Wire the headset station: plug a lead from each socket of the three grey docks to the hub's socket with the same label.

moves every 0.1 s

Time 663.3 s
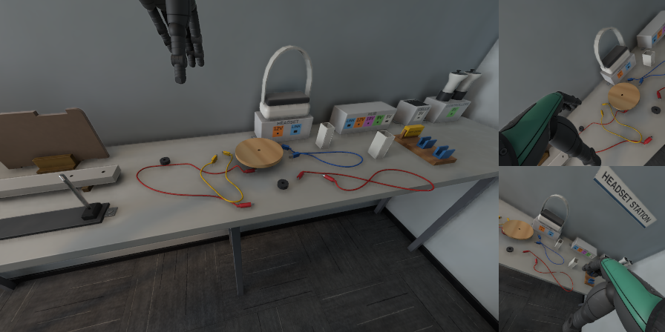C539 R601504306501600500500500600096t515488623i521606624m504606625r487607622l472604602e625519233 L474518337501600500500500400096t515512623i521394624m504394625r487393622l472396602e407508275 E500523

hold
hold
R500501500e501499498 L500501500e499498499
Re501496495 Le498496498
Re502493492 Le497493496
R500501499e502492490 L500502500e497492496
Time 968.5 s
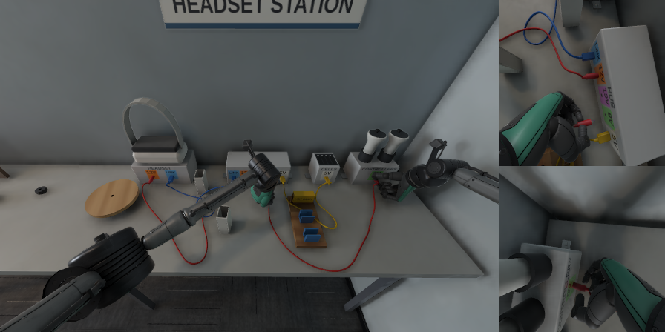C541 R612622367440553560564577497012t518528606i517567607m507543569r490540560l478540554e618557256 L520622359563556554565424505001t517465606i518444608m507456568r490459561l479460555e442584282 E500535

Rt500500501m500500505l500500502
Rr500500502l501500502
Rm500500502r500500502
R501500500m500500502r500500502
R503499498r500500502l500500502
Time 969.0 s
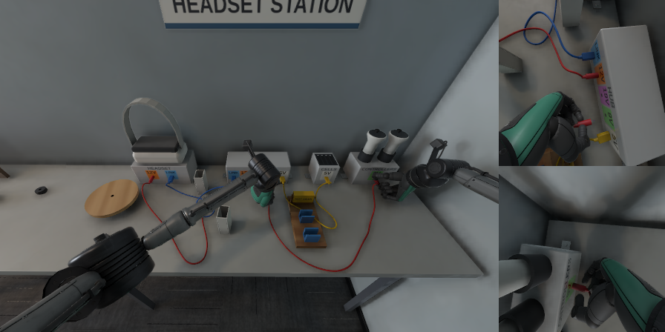C541 R612622367440553560564577497012t518528607i518566608m506543574r490540564l479540558e618557256 L520622359563556554565424505001t517465606i518444608m507456568r490459561l479460555e442584282 E500535

R505497495r500500502
R507493490
R509489484l500499501
R508483479
R505477477
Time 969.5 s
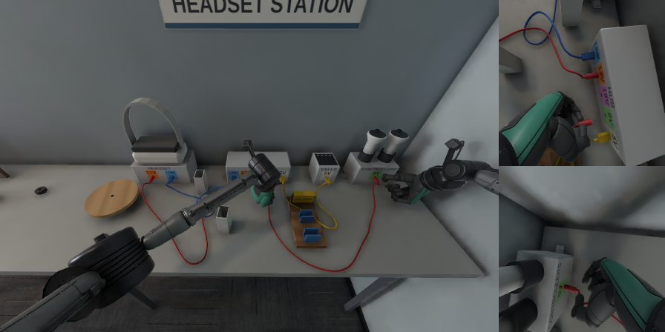C541 R616617360440553560564576497012t518528607i518566608m506543575r490540566l478539560e622554250 L520622359563556554565424505001t517465606i518444608m507456568r490459561l479460555e442584282 E500535

R500470477
R495464479
R483469479
R467484479
R455500478
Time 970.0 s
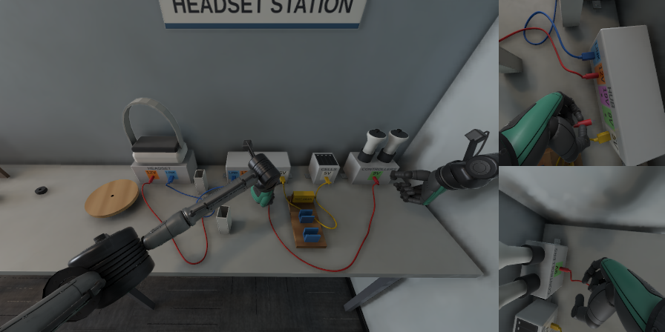C541 R607605349441553560565576497012t518528607i518566608m506543575r490540566l478539560e627543239 L520622359563556554565424505001t517465606i518444608m507456568r490459561l479460555e442584282 E500535

R449506478
R447507478
R446509477
R447509477
R447509476499500501500
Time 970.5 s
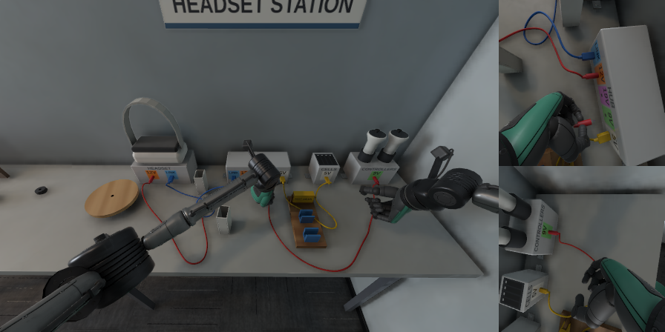C541 R583608339441553561565576497012t518528607i518566608m506543575r490540566l478539560e627542236 L520622359563556554565424505001t517465606i518444608m507456568r490459561l479460555e442584282 E500535

R448508477
R448508478
R456507482500499500500
R470504488e496521504
R482503492e496524498
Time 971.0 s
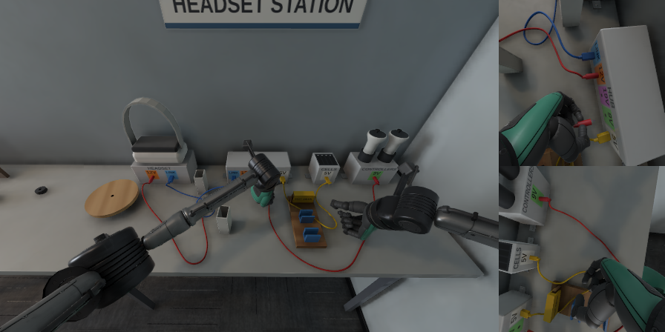C541 R560612330440553560565576497012t518528607i518566608m506543575r490540566l478539560e626549239 L520622359563556554565424505001t517465606i518444608m507456568r490459561l479460555e443584282 E500535

R491502494e497518496
Re498509498
hold
hold
hold
R500500500 L500500502
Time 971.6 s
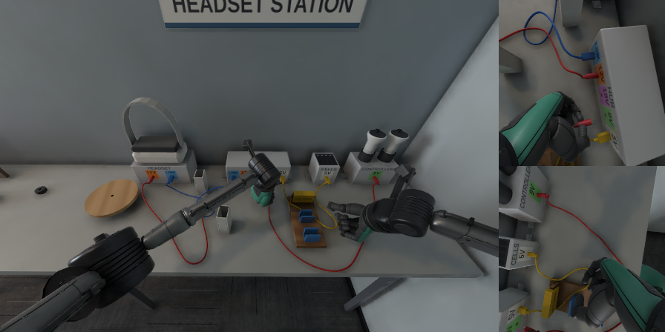C541 R558612328440553560564576497012t518528607i518566608m506543575r490540566l478539560e625554238 L520622359563556554565424505001t517465606i518444608m507456568r490459561l479460555e442584282 E500535

L499501504
L499501508500499499500
L499502510
L499502510
L499501507500499500500
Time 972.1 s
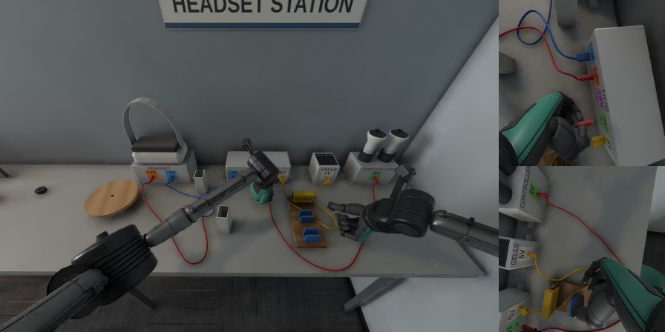C541 R559612328440553560564576497012t518528607i518566608m506543575r490540566l478539560e625554238 L519623363563556554564423506001t517465606i518444608m507456568r490459561l479460555e444584283 E500535

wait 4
L500500500
hold
L500500500
hold
hold
L500500502
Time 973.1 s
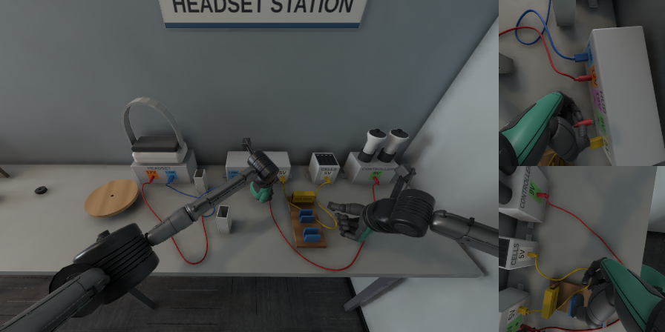C541 R559612328440553560564576497012t518528607i518566608m506543575r490540566l478539560e625554238 L519623364562556555564423506001t517465606i518444608m507456568r490459561l479460555e444583283 E500535

L500500503
L500499505500501500500
L500499505
L500499506
L501500506t501495497m500500501
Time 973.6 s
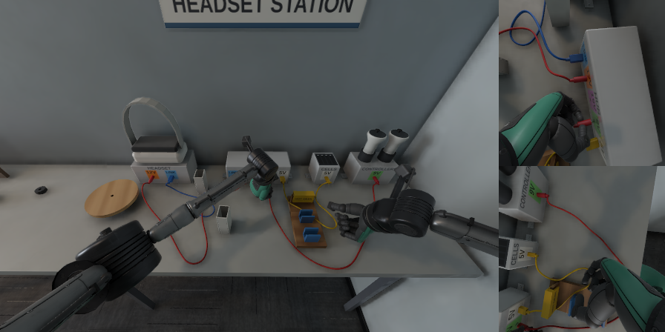C541 R559612328440553560564576497012t518528607i518566608m506543575r490540566l478539560e625554238 L519623366563556554564423506000t517465606i518444608m507456568r490459561l479460555e446582284 E500535

L501499507t502490495i502509496
L501500507t503485491i503514492m500500499r499500499l500499499
L501499509t503483490i503516490m500500497r499499497l500499498
L502499510i503517489
L501499511m500500497r500499497l500499498
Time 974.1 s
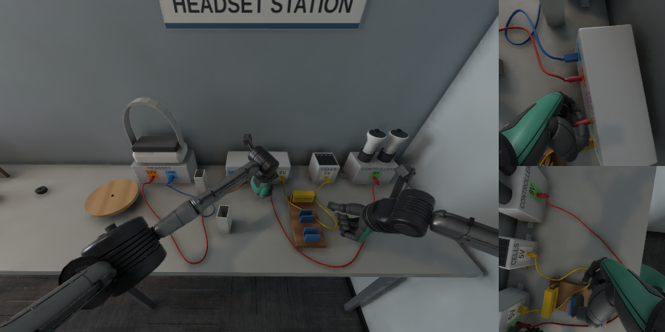C541 R559612329440553560564576497012t518528607i518566608m506543575r490540566l478539560e625554239 L520623369562557554564424506000t517464605i519443608m507456566r490458558l478459553e448581285 E500535

L501498510l500499498
Lt504484491m500499498r500499498
hold
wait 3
L501499507
L501499506
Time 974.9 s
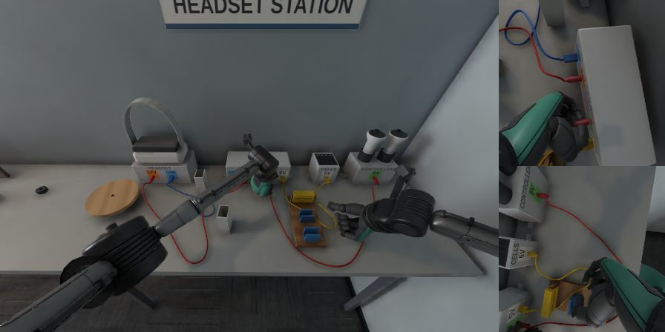C541 R559612329440553560564576497012t518528607i518566608m506543575r490540566l478539560e625554239 L520623370562556554564424506000t516463605i519443608m507455563r490457556l478458551e448581286 E500535

L501499503e498497502
L500499500
R500501501 L500499499
L500499498
hold
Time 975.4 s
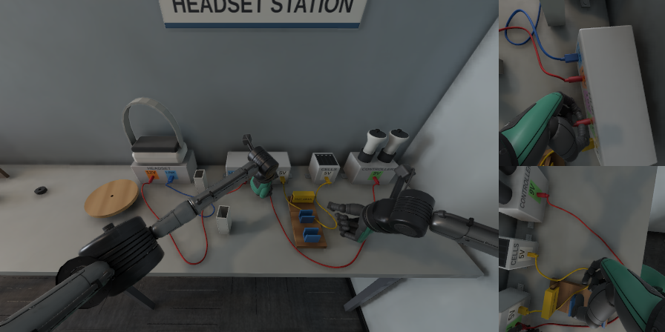C541 R558613328440553560564576497012t518528607i518566608m506543575r490540566l478539560e625554238 L519623368562556554564423506000t517464606i519443609m507455563r490457556l478458551e447581285 E500535

hold
hold
Lt502485492i503516490m500500499
Lt502484490i503517489
hold
L500499499t501488493i503513492
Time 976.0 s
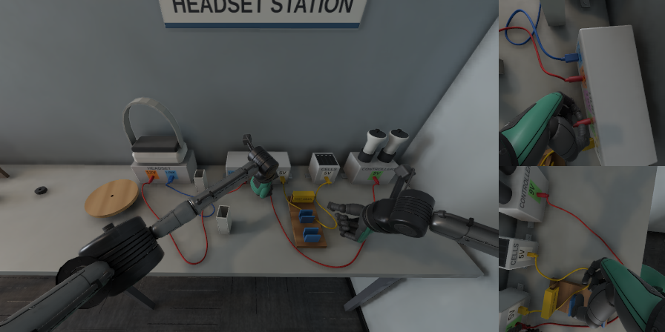C541 R558613328440553560564576497012t518528607i518566608m506543575r490540566l478539560e625554238 L519623368563556554564423506000t517464606i519443609m507455562r490457556l478458551e447581285 E500535

Lt501490494i502511493
Lt501491495i502510494
Lt501493496i502509495
Lt500496498i501505498
Lt500499500i500501500
Lt500501500i500499500
Lt500502500i500498500
Lt500503500i500498499
Lt500504501i500497499
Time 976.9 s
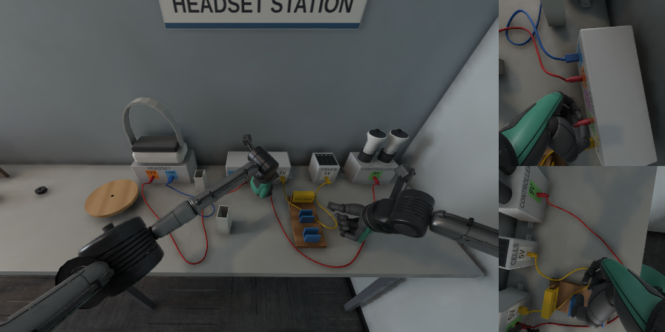C541 R558613328440553560564576497012t518528607i518566608m506543575r490540566l478539560e625554238 L519623368563556554564423506003t517467606i518441609m507455562r490457556l478458551e447581285 E500535

Lt500507500i499491499m500501504r500502503l501502502
Lt500505500i499493500m500501506r500503504l500501503
Li499496500m499500507r500502506l501502505
Lm499500506l500501504
Lm500500506
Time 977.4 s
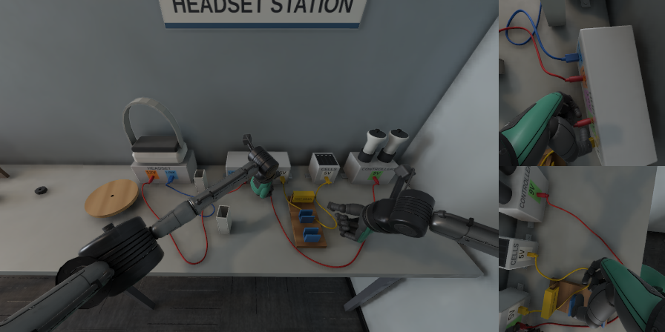C541 R558613328440553560564576497012t518528607i518566608m506543575r490540566l478539560e625554238 L520623368563556554564423506012t517472606i517434608m506456571r490460562l478460556e447581285 E500535

Lr500500502l500500502
Lm500500502r500500502
L500499500m500500501r500500502l501500502
L498498499r500500502
L495496495r500500502
L492494489l500500501
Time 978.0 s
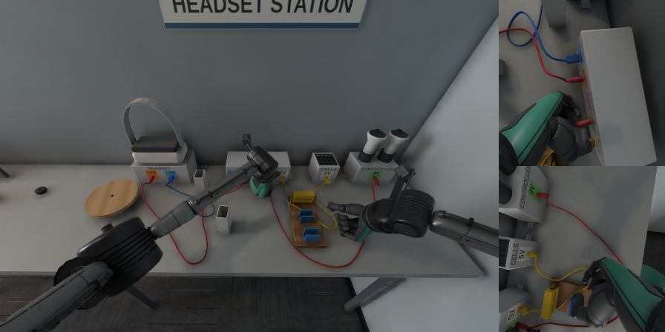C541 R558613328440553560564576497012t518528607i518566608m506543575r490540566l478539560e625554238 L519622367562556554564423506012t517472606i517434608m506456574r490460565l479460559e446581285 E500535

L490489483
L490483480
L493476478
L497468478
L499461480
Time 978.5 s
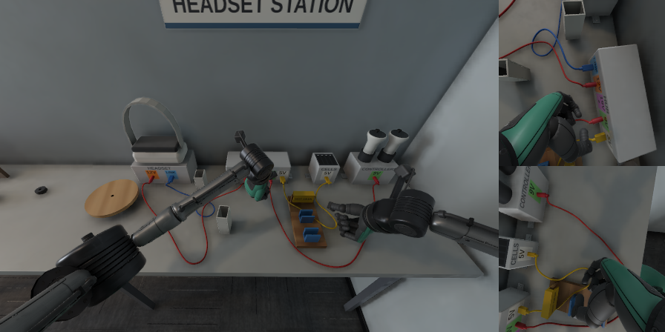C541 R559612328440553560564576497012t518528607i518566608m506543575r490540566l478539560e625554238 L515613358562556554564423505012t517472606i517434608m506456574r490460566l478460559e438584282 E500535

L495457482501501500500t499506500i499495499
L485455483502504500500t498511501i499489500
L476455482503507500500t497513506i498485506
L470455481504509500500t498515512i499483514e468492499
L468456480505510500500t499516516i499483516e465490498
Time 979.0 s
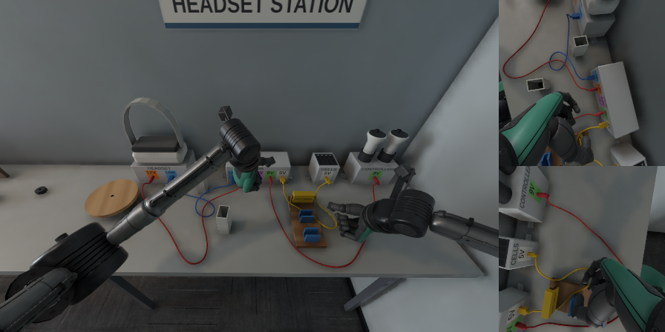C541 R558613328440553560564577497012t518528607i518566608m506543575r490540566l478539560e625554238 L507591348567554552564423497034t515486613i515417615m506456574r490460566l478460559e429581282 E500535

L466456481506511501500t502515512i500490510
L467456481506512501500i500494503
L467455481506512500500t501503501
L467455481505512500500t499502500i500498500
L466456481505512500500
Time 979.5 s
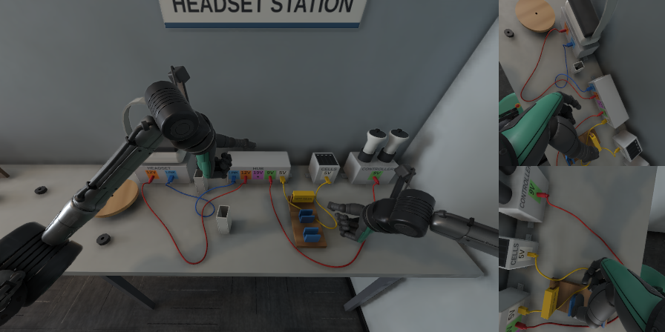C541 R558612328440553560564577497012t518528607i518566608m506543575r490540566l478539560e625554238 L491569338575550543562425478055t516501625i515405625m506456574r490460566l478460559e413576280 E500535

L467456481506512500500e471484491
L467456481506512500500e466477490
L467456482505511500500e459466487
L468457482505510500500e459463484
L473463485504508500500e465466483
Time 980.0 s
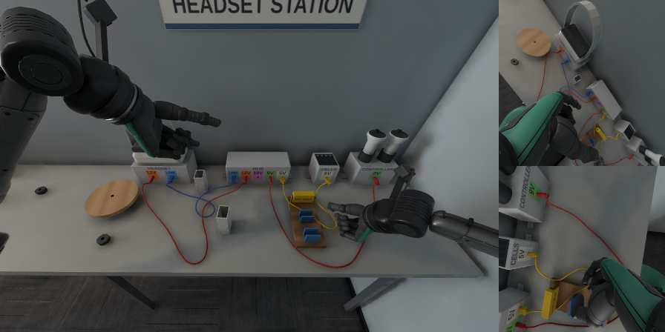C541 R558613329440553560564576497012t518528607i518566608m506543575r490540566l478539560e625554238 L476550330582547534557428461057t515502624i515404625m506456574r490460566l478460559e395564274 E500535

L481474489503506500500e476476486
L490485494501504500500
hold
L499498500
hold
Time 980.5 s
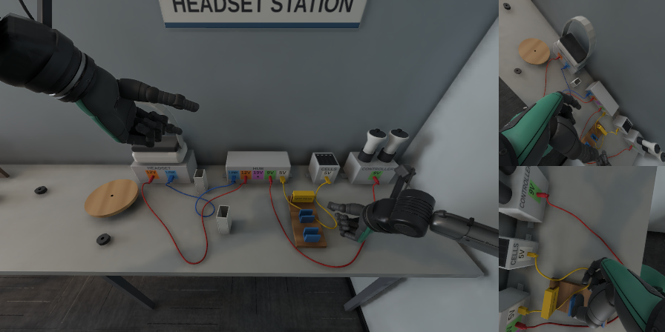C541 R558612328440553560564576497012t518528607i518566608m506543575r490540566l478539560e625554238 L469540325584546529554429454057t515502624i515404625m506456574r490460566l478460559e389557270 E500535

hold
hold
R503495493501496500500t499494500i499505500
R506491485503492500500t498489500i498511499
R508486476505487500500t497487505i498515505
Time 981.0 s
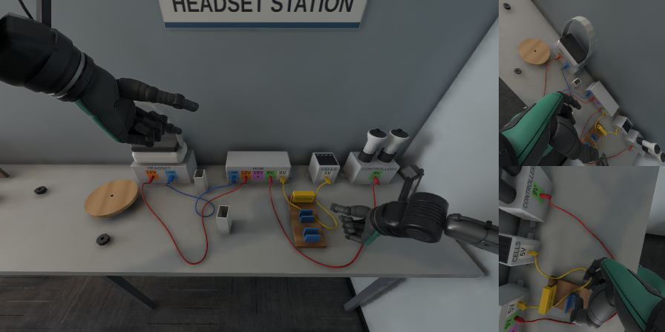C541 R560610324436551557564576504023t516521607i516574608m506543575r490540566l478539560e626548236 L469540325584546529554429454057t515502624i515404625m506456574r490460566l478460559e389557270 E500535

R508483472507483500500t497484512i498517514
R509482471507481499500t499484516i499516517 L500500499
R510483473507481499500t500484512i500513511
R510483473507481499500t502490506e488442479
R509483473507481500500t501495501e482443484
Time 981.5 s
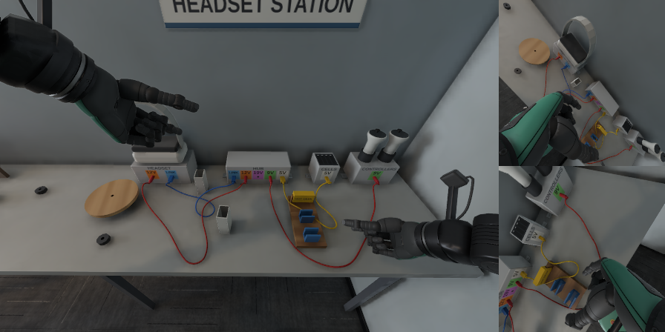C541 R563602310421547539560573533056t516499624i515596626m506543575r490540566l478539560e625516226 L469540325584545529554429454057t515502624i515404625m506456574r490460566l478460559e389557270 E500535

R508483476506484500500e477444494
R507487480505488499500t499499500e473446508
R503492489503493499500
hold
R500500500
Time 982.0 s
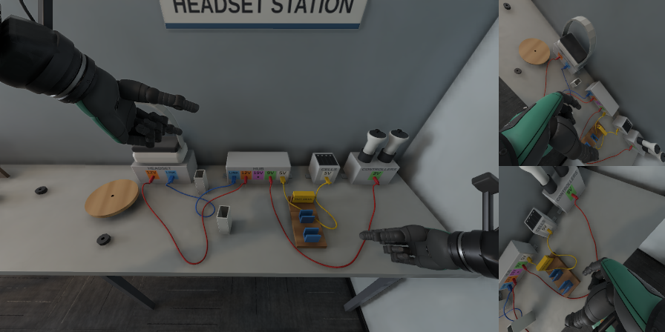C541 R565598303416546530555571545057t515497625i515596626m506543575r490540566l478539560e616496226 L469540326584545529554429454057t515502624i515404625m506456574r490460566l478460559e389557270 E500535

hold
hold
hold
hold
hold
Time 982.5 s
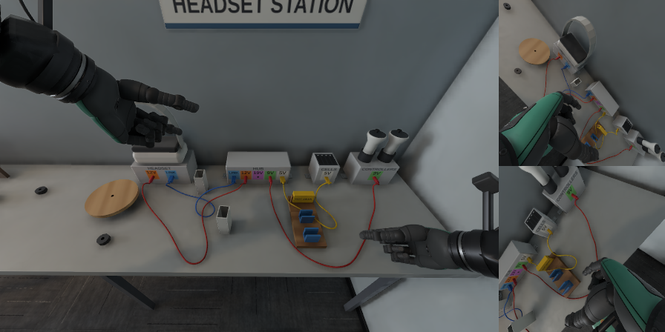C541 R565598303416546530555571545057t515497625i515596626m506543575r490540566l478539560e615495227 L469540326584546529554429454057t515502624i515404625m506456574r490460566l478460559e389557270 E500535

hold
hold
hold
hold
hold
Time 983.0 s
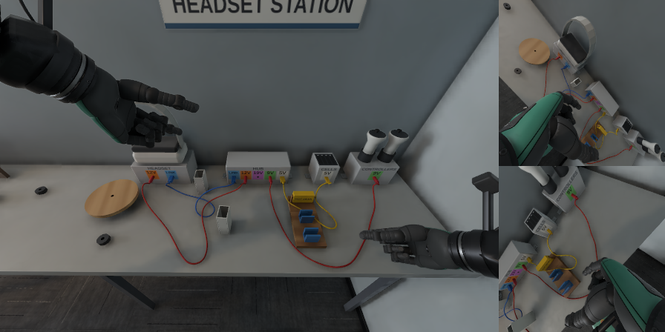C541 R565598303416546530555571545057t515497625i515596626m506543575r490540566l478539560e615495227 L469540326584546529554429454057t515502624i515404625m506456574r490460566l478460559e389557270 E500535

done
